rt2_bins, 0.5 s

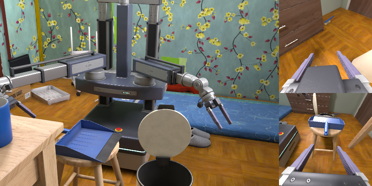R 699 -239 520, 1 83 -55, 100 -1 0, 80. L 394 662 486, 41 59 -70, 82 -58 0, 80. Camera 1692 502 1094, -92 -20 -35, -23 97 4

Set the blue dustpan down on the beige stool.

0 128 128 128 128 128 128 1 128 128 128 128 128 128 0
